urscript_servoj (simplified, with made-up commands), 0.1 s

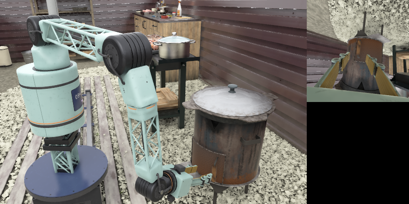R joints 43 88 87 -94 -68 6, 776 -268 300, 60 70 -38, -76 65 1, 70. Torso joints 52. Base. Camera 652 -1184 1052, -8 91 -40, 100 8 -2
servoj([0.7492, 1.5325, 1.5125, -1.6493, -1.1839, 0.1113])
rq_move(153)
set_torso([0.052])
set_base([0.000, 0.000, 0.0000])

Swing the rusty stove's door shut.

halt
